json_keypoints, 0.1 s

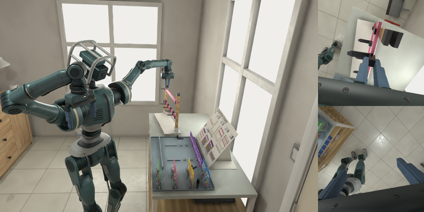R 333 -338 509, 1 0 -100, 0 -100 0, 110. L 98 800 322, 1 1 -100, 72 69 1, 12. Base. Camera 1034 -897 933, -47 79 -38, 85 52 3
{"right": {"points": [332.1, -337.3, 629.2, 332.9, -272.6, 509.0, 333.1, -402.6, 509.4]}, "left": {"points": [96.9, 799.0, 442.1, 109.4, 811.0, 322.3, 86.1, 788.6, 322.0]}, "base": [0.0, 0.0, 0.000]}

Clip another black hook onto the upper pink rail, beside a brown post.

{"left": {"points": [97.7, 798.4, 435.1, 105.9, 806.3, 315.3, 91.4, 792.4, 315.0]}}
